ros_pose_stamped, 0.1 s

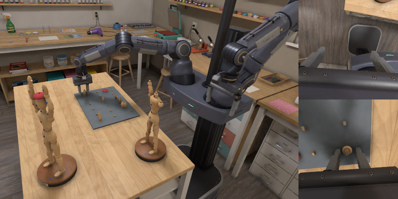R 555 -517 24, 0 0 -100, 99 -11 0, 36. L 240 254 266, 0 0 -100, 0 -100 0, 110. Base. Camera 919 642 707, -53 -67 -52, -81 58 7
right_pose: {position: {x: 0.5547, y: -0.5171, z: 0.0235}, orientation: {x: 0.744, y: 0.669, z: 0.000, w: 0.001}}
right_gripper: {position: 0.0359}
left_pose: {position: {x: 0.2400, y: 0.2544, z: 0.2655}, orientation: {x: 1.000, y: 0.000, z: -0.001, w: 0.000}}
left_gripper: {position: 0.1100}
base: {forward: 0.0000, left: 0.0000, turn_left: 0.000}

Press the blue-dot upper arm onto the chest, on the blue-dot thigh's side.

right_pose: {position: {x: 0.5550, y: -0.5162, z: 0.0235}, orientation: {x: 0.744, y: 0.669, z: 0.000, w: 0.001}}
left_pose: {position: {x: 0.2399, y: 0.2545, z: 0.2655}, orientation: {x: 1.000, y: 0.000, z: -0.001, w: 0.001}}
base: {forward: 0.0000, left: 0.0001, turn_left: 0.000}
